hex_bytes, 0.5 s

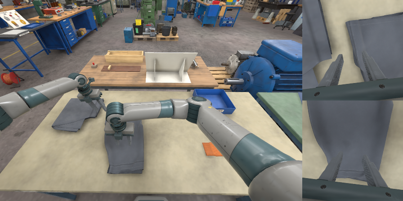R -148 623 296, -3 100 0, 100 3 -1, 53. L -344 624 536, 19 98 4, 98 -19 -3, 52. Base. Head 0 45. Camera 717, 0 71 71, 100 0 0

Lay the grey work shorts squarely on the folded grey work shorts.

D3CC337B48A27F58098F954D8657D28DA7967EE904800800800800800
